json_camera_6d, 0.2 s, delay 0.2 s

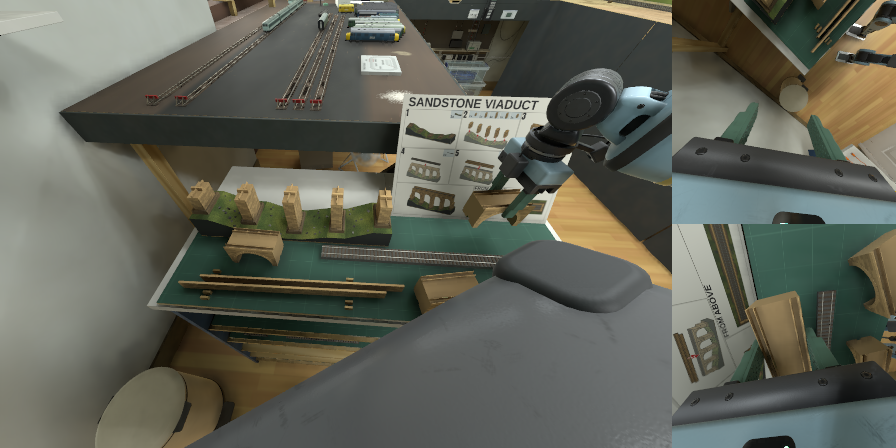R 362 -49 490, -1 64 77, 5 77 -64, 56. L -443 -81 263, -1 64 77, 42 70 -58, 70. Base. Head -26 50. Camera 472, 0 -64 -77
{"right": {"position": [0.362, -0.049, 0.490], "rotation": [0.999, -0.031, 0.041, 0.050, 0.769, -0.638], "gripper": 0.056}, "left": {"position": [-0.443, -0.081, 0.263], "rotation": [0.906, -0.316, 0.281, 0.422, 0.700, -0.576], "gripper": 0.070}, "base": [0.000, 0.000, 0.000], "head": [-0.447, 0.873]}

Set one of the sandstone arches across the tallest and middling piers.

{"right": {"position": [0.308, -0.099, 0.435], "rotation": [0.999, -0.016, 0.028, 0.030, 0.770, -0.637], "gripper": 0.046}, "left": {"position": [-0.443, -0.081, 0.263], "rotation": [0.906, -0.316, 0.281, 0.422, 0.700, -0.576], "gripper": 0.070}, "base": [0.000, 0.000, 0.000], "head": [-0.445, 0.873]}
